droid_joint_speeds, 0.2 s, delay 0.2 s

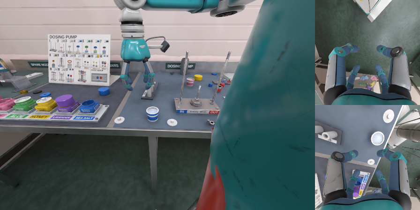R joints 56 73 -57 124 -96 87 149, 372 -305 135, 0 0 -100, -4 100 0, 60, tips 0 -37 123, 37 0 123, 0 37 123, -37 0 123. L joints 73 64 -76 132 -96 82 -97, 335 216 137, 1 0 -100, -100 1 -1, 59, tips 0 36 123, 36 0 123, 0 -36 123, -36 0 123. Torso joints 485. Base. Head -54 34. Camera 128 -73 274, 48 -67 -57, -81 -58 0

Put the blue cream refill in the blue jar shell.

[0.03, -0.02, 0.00, 0.01, 0.00, 0.03, 0.04, 0.52, 0.000, 0.000, 0.000, 0.000, 0.000, 0.000, 0.000, 0.000, 0.000, 0.000, 0.000, 0.000, -0.01, 0.05, 0.01, 0.04, 0.00, -0.01, -0.01, 0.53, 0.000, 0.000, 0.000, 0.000, 0.000, 0.000, 0.000, 0.000, 0.000, 0.000, 0.000, 0.000, 0.000, 0.000, 0.001, -0.01, 0.00, 0.00]
